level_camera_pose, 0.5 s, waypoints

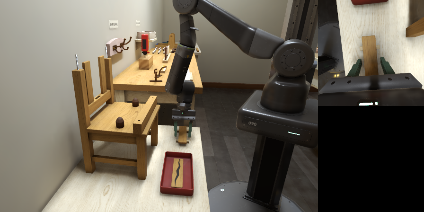R 119 511 931, -3 96 -28, -99 0 12, 56. Base. Camera 531, 0 37 93, 100 -1 0
R530628483497596472401500512056 B500500500

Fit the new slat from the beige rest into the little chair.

R530628483497596473401500512019
